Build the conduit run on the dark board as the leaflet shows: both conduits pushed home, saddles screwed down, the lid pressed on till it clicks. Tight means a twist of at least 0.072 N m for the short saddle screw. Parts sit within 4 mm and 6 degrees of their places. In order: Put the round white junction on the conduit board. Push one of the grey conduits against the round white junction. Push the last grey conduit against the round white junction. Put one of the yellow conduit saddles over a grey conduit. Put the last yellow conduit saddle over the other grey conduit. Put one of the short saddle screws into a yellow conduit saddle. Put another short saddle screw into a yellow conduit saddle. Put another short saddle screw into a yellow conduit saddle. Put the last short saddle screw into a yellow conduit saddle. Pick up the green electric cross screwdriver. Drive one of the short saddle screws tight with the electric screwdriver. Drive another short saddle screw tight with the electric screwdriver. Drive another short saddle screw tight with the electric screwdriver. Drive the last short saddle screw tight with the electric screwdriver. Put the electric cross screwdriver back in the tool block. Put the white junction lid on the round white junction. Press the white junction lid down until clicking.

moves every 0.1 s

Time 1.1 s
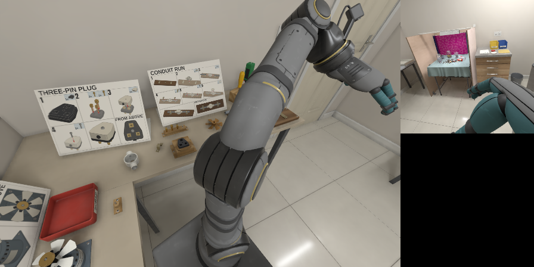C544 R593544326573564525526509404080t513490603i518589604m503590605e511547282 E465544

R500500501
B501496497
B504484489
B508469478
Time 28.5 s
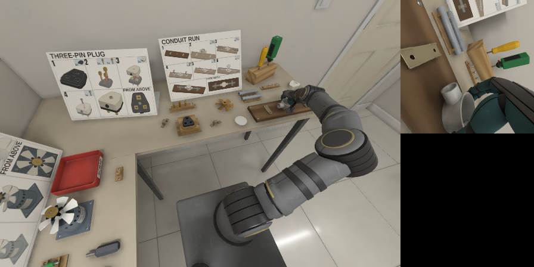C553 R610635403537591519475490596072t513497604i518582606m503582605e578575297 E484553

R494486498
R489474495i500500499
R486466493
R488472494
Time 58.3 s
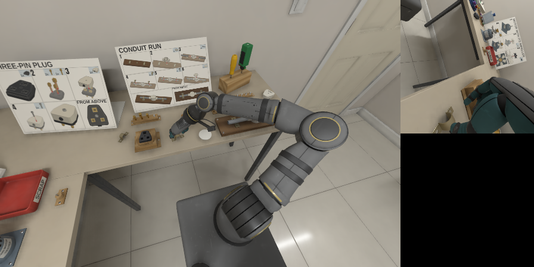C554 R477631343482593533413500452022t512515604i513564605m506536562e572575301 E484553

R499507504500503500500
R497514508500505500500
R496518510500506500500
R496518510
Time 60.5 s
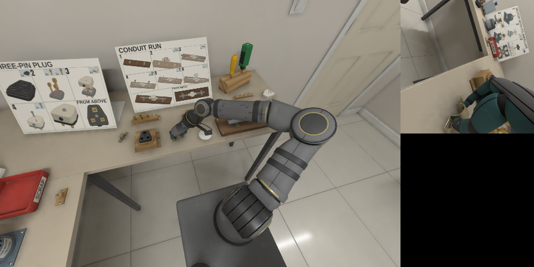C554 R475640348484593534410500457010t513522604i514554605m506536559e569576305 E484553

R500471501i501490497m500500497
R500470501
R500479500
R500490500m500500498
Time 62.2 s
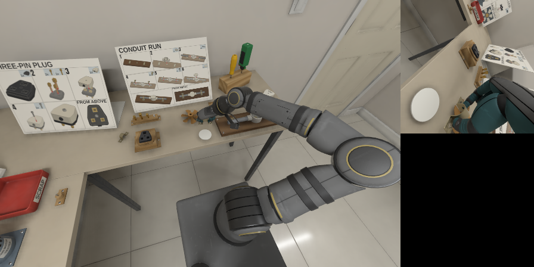C554 R508624357503591541400501503010t513523604i513554605m506537553e578568277 E484553

R553500516502525499500e498492470
R552500516502525499500
R552500516502524499500
R552500516502524499500
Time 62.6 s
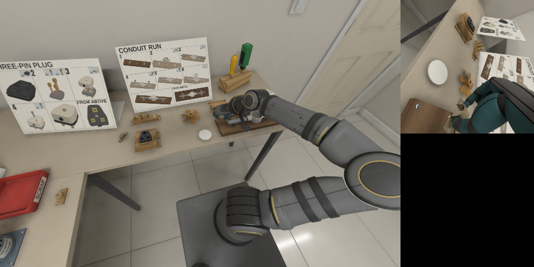C554 R526624362514590540405501531010t513523604i513554605m506537553e577565268 E484553

R552500516502524499500
R552500516502525499500
R552500516502525499500
R553500516501525499500
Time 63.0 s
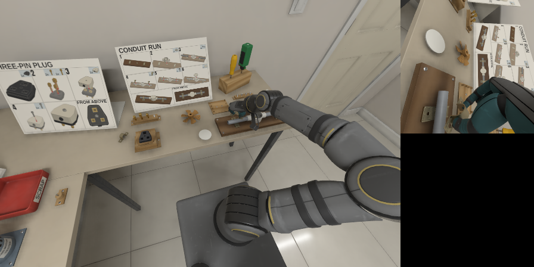C554 R542624366525590537415501553010t513523604i513554605m506537553e572561263 E484553

R553500516502524499500
R554500516502524499500
R554500517502524499500
R555500518502524499500
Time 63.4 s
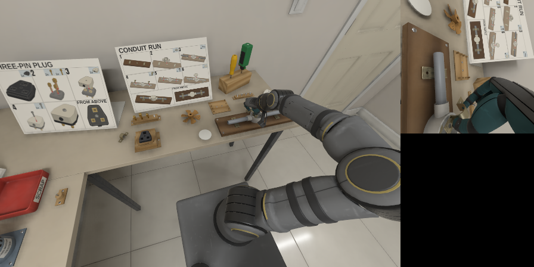C554 R560625370534589530433501574010t513523604i513554605m506537553e566557265 E484553

R556500518502525499500
R556501518502524498500
R556503517502524498500
R552507517502522498500
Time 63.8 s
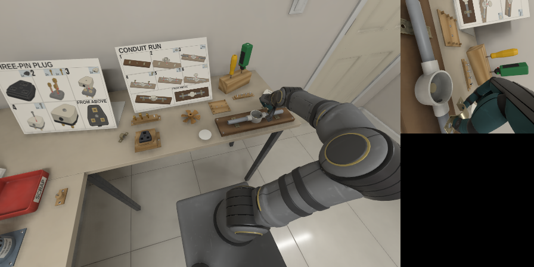C554 R581625376543588520459500591010t513523604i513554605m506537553e562554272 E484553

R546511515502520499500
R531509510501513499500
hold
hold
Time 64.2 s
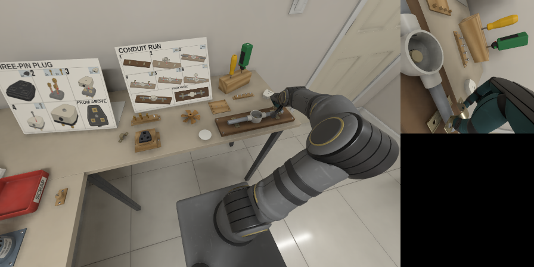C554 R593628379546588513475498597010t513523604i513554605m506537553e560555280 E484553

hold
R499500501
hold
R499503501
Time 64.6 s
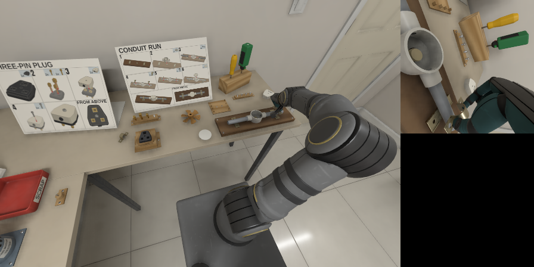C554 R593628380547587513476499597010t513523604i513554605m506537553e560554280 E484553

R500508501
R500513501
R500515501
R499514501
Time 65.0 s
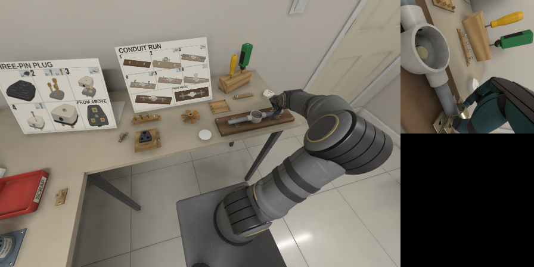C554 R594632380547587513476499597010t513523604i513554605m506537553e560555281 E484553

R500512500
R499509500
R500506500
hold
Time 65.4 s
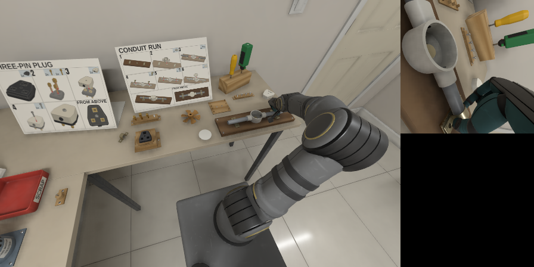C554 R593635380547587513476499597010t513523604i513554605m506537553e560555283 E484553

R499501500t502509498
R498501500
R497501500
R497501500
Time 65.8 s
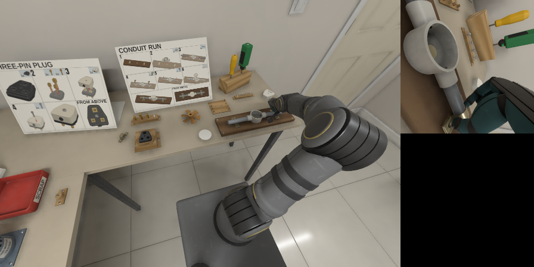C554 R593635380547587513476498597011t514522604i513554605m506537553e560555283 E484553

R496500500
hold
hold
R498501500
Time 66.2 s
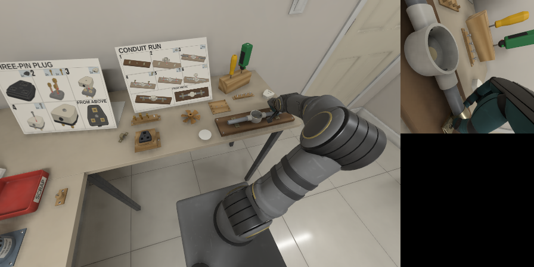C554 R592635380547587513476498597011t513522604i513554605m506537553e559555283 E484553

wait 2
Rt502507498i501492498
Rt500502500i500497500
Rt500499500i500501500
Rt500499500i500501500
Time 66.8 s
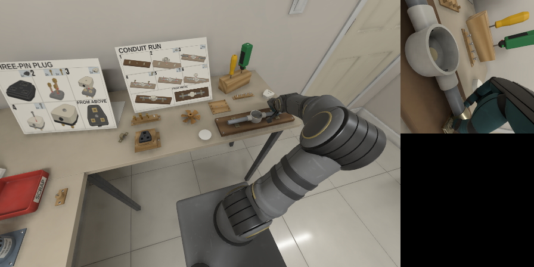C554 R592635379547587513476499597012t512521604i513555605m506537553e559555283 E484553

Rt501498500i501502500
Rt501498500i500502500
Rt501496500i500505500m500500501
Rt500497500i500505500m500499505
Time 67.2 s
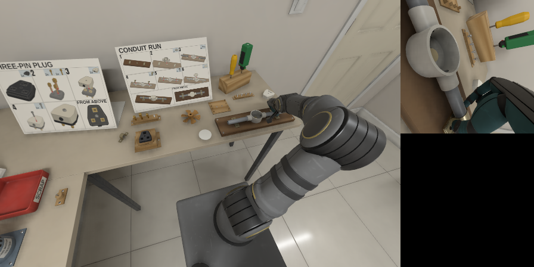C554 R592635379547587513476499597016t513519604i513558605m506537553e559555283 E484553

Ri500504500m500500505
Rm500500505
R499499500i500501500m499500505
R497494500i500501500
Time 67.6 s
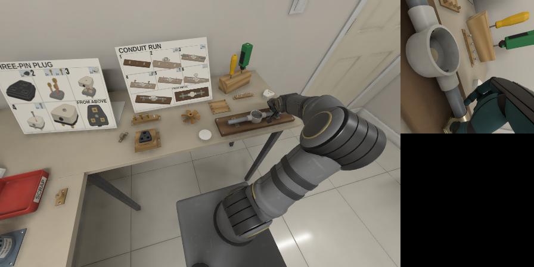C554 R592635379547587513476499597020t513517604i513562605m506537560e559555283 E484553

R493486498
R487475497m500500501
R483467495
R485473496
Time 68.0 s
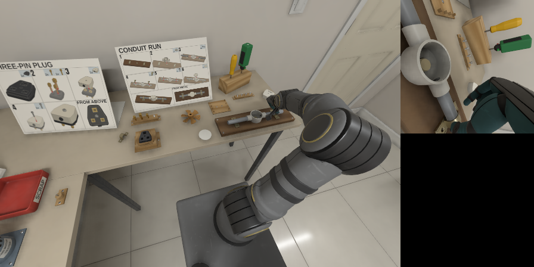C554 R589629378547587513476498597020t513516604i513563605m505536562e556553280 E484553

hold
R497495500
hold
hold
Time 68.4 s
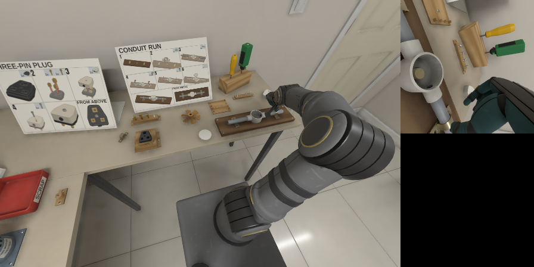C554 R587625378547587513476499597020t513516604i513563605m505536562e554551278 E484553

hold
hold
Re496499502
R499500500t500498500i500501500
R488492498498496498500
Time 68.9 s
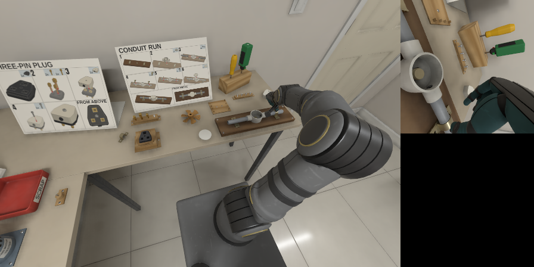C554 R586625378547587513476498597021t513516604i513563605m505536562e553551278 E484553

R472481495495491495500i500501500
R457470492493486493500
R450466491491483492500e469489483
R448466490491482492500e469490484
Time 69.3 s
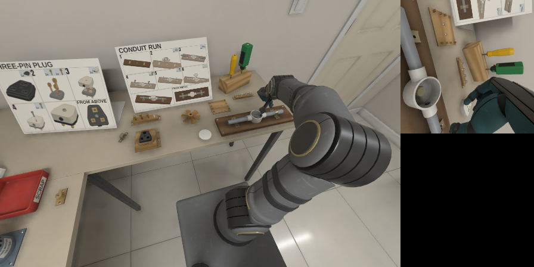C554 R573615376552585514462508592023t513515604i513564605m505536562e547548274 E484553

R447468490491481493500
R447471489491481494500
R447472489491481494500
R447473489492480494500
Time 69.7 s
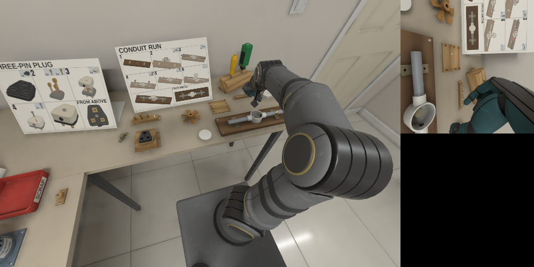C554 R556606372554582517444520580023t513515604i513564605m505536562e542546269 E484553

R447475489493480495500
R447478489493480496500
R448482489493479496500
R448485489493479497500
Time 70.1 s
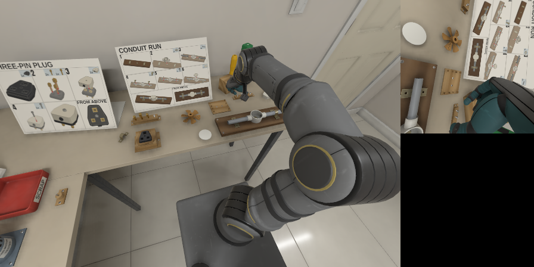C554 R541599370554581523430528566023t513515604i513564605m505536562e544547266 E484553

R449489490493479497500
R449492490493478498500
R449494490493478499500
R449496490493477499500
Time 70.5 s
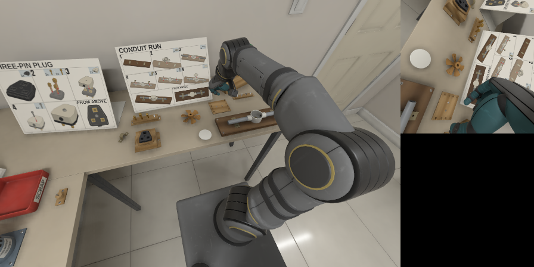C554 R521596366549582530416535541023t513515604i513564605m505536562e543547268 E484553

R450498490493478500500
R450499490494477500500
R451500490494477501500e484499510
R452500490494477502500e480499510
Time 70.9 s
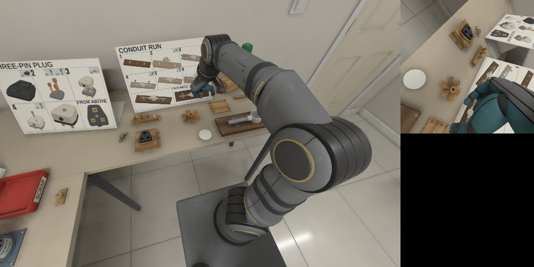C554 R504596363541584536409538516023t513515604i513564605m505536562e538546271 E484553

R452500490494476502500
R452499490494476502500
R451500491494476503500
R451501491494477503500
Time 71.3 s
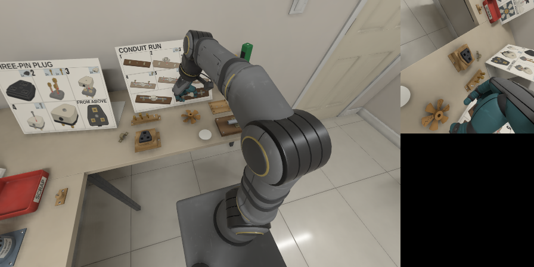C554 R488596360528587540407536488023t513515604i513564605m505536562e527546274 E484553

R451503491494477504500
R451505491494476504500
R451507491494476505500
R451511491494476505500
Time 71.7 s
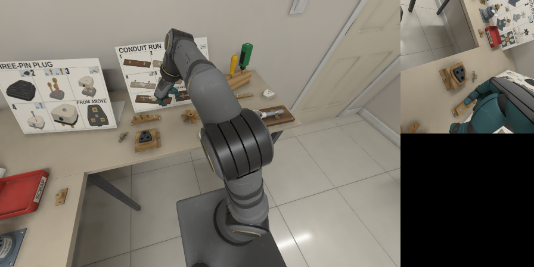C554 R473597357516590540412531464023t513515604i513564605m505536562e513548277 E484553

R451515491494477506500
R450519491494477506500
R450522491495478507500e470518517
R450527491495478508500
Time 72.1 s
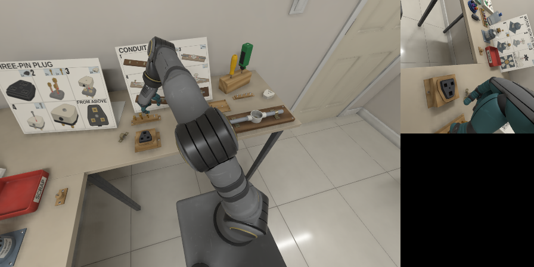C554 R453603354498593536425522438023t513515604i513564605m505536562e503553282 E484553

R451531492495478508500
R452535492495478508500
R453537492495479509500
R454539492496479510500
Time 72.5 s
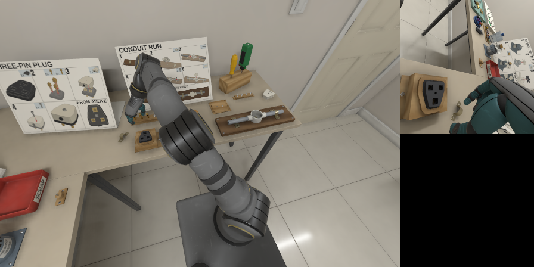C554 R437615351482594528441512420023t513515604i513564605m505536562e494561290 E484553

R454540492496480510500
R454541492496481510500
R455540493496482511500
R465531494496486509500
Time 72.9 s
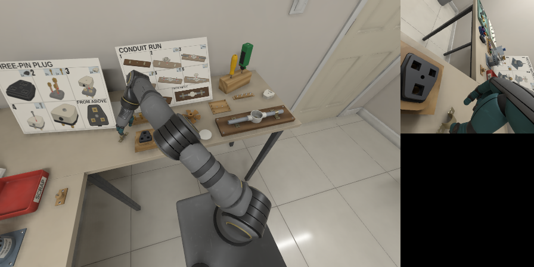C554 R423627348468593519457504410023t513515604i513564605m505536562e487573298 E484553

R480518497498492506500
hold
hold
hold
hold
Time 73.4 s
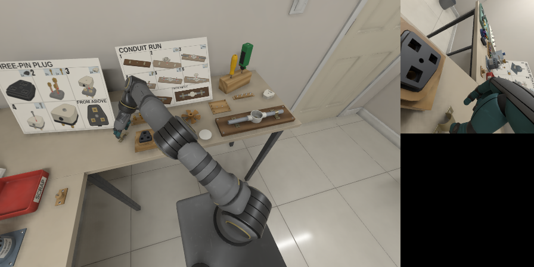C554 R417632347462591515464500407023t513515604i513564605m505536562e485579301 E484553

hold
hold
R502499501
Re497502498
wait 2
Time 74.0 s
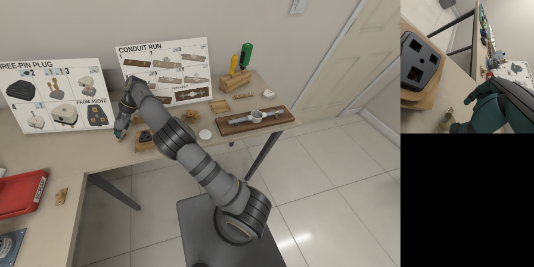C554 R417631347462591515464500407023t513515604i513564605m505536562e485579301 E484553

hold
hold
R497506503500501500500
R494513505500503500500
R491518506
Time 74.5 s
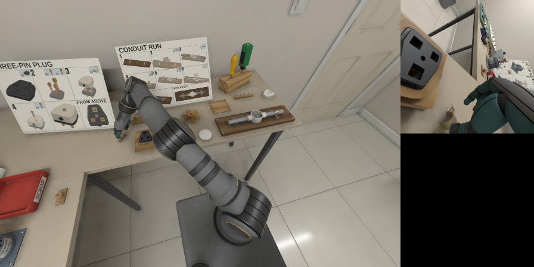C554 R416633348463591515463500407023t513515604i513564605m505536562e484580302 E484553

R492518506500503501500
R493517505
R494515504
R496511502
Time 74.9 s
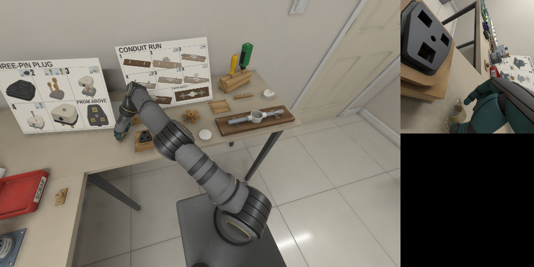C554 R414638349462591516460500408023t513515604i513564605m505536562e483585304 E484553

hold
hold
hold
Rt500503500i500497500
Rt500508500i500492500
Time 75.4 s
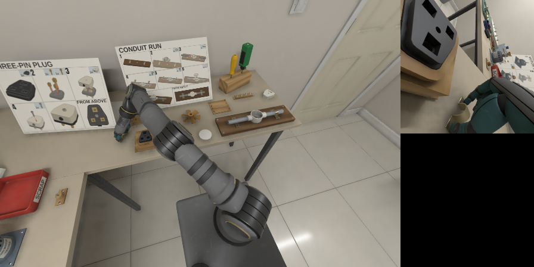C554 R413641350462591516460500408022t513515604i513563605m505536562e483586304 E484553

Rt500505500i500494500
Rt500505499i500495499m500500499
Rt500500501i500498500m500500501
Rt500503500i500495500m500500501
Ri500496500
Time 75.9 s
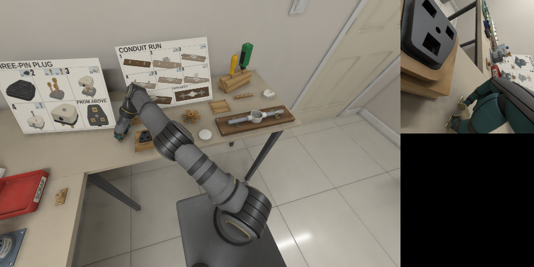C554 R413641350462591516460500408013t513521605i513556605m505536562e483586304 E484553

Rt500505500i500498500
Rt500504499i500497499m500500499
Rt500508498i501492498m500500498
R501498501t501510497i502488496m500500497
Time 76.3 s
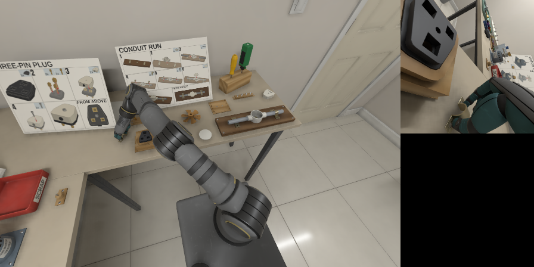C554 R413641350462591516460500408011t513522604i513555605m505536562e483586304 E484553

R501494501m500500497
R501487501t501511498m500500497
R501476500t501511497i501490497m500500497
R501468500t501512497
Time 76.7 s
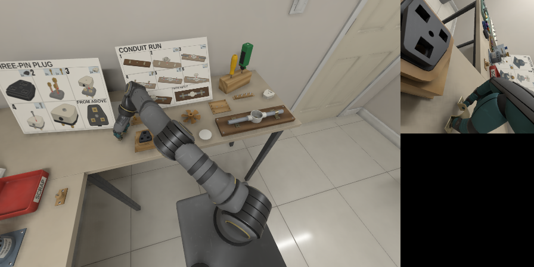C554 R413637350462591516460500408010t513522604i514554605m505536558e483585304 E484553

R501473500m500500497
hold
hold
Rm500500498
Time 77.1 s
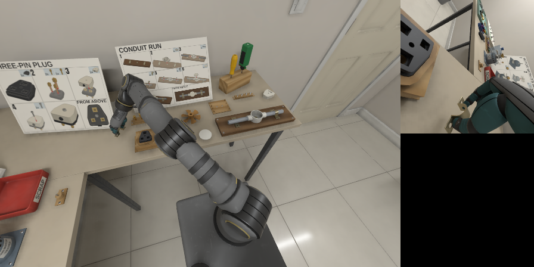C554 R413631350462591516460500408010t513522604i513554605m505537555e484583304 E484553

hold
hold
R505479501497503497500m500501499
R510460503495506494500
R519446505493510492500
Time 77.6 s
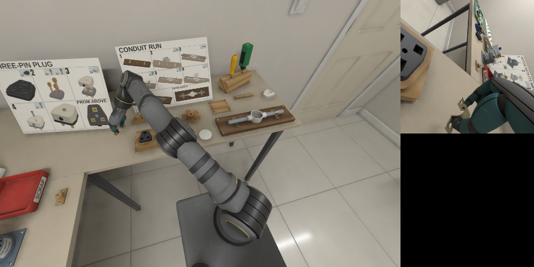C554 R414626350465592515458499409011t513522604i513554605m505537553e485583305 E484553

R527448506493514491500
R533459506492517491500
R536470507492519491500
R538482507493521491500e510470483
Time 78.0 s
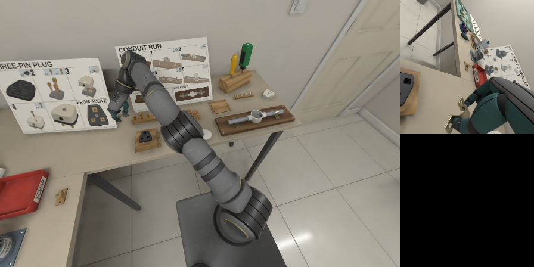C554 R424611352477597512442496418011t513522604i513554605m505537553e490577305 E484553

R539490508493522491500e509472481
R538495507494522491500
R538498507494521491500
R537499507495521491500
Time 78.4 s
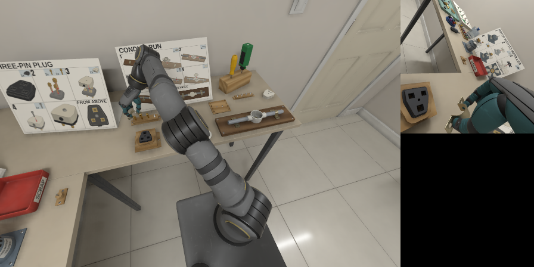C554 R436609354489599509424497435011t513522604i513554605m505537553e493568299 E484553

R536500507495521491500
R535499507495522492500
R534499507496521492500
R534499507497521492500
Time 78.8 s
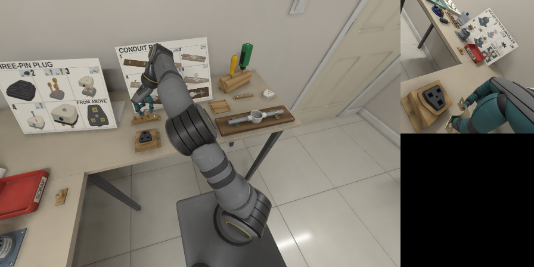C554 R448609356500600505410502456011t513522604i513554605m505537553e496562295 E484553

R533500507497521492500
R532500507498521492500e506491488
R533500507498521493500e506491488
R532499506499521493500
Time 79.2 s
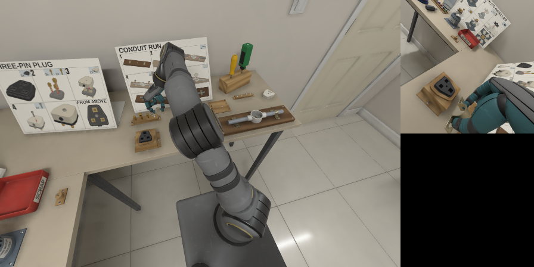C554 R458609358508600501403508476011t513522604i513554605m505537553e499559291 E484553

R532499506499521494500
R532499506500521494500
R532500507500521494500
R532500507501521494500
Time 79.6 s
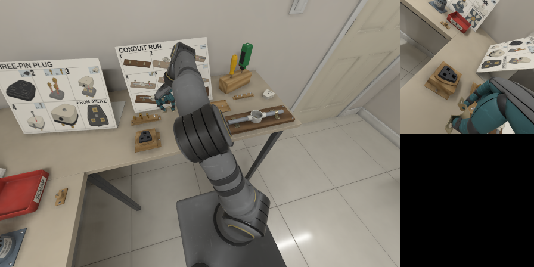C554 R470609360515599497401516503011t513522604i513554605m505537553e502555287 E484553

R532500507502521495500
R532499506502521496500
R532499506503521496500e509493487
R532500506503521496500e508493487
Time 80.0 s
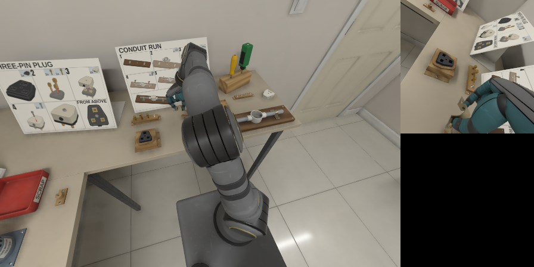C554 R480609362519598494406520527011t513522604i513554605m505537553e505552283 E484553

R532500507504521496500e509493486
R533500507504521497500e511492487
R534499507505521498500e513493487
R534499506505521498500e513493486
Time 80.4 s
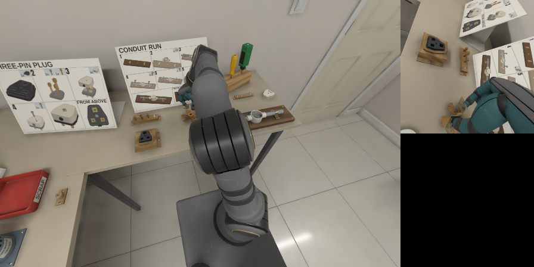C554 R491609364521598494416521550011t513522604i513554605m505537553e509550279 E484553

R535499506506521498500e512494486
R535500506506521498500
R536500507507521498500
R537500507507522499500
